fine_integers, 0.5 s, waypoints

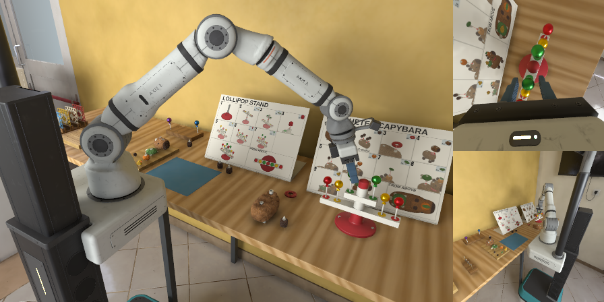R 426 -606 174, 14 -32 -94, -94 -33 -3, 42. Base. Camera -457 -675 631, 79 45 -43, 49 -87 -1
42628,-60632,17413,23782,-16989,4598,4248,0,0,0

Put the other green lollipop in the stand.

43324,-59473,20275,23908,-17089,4380,6948,-10,-2,1
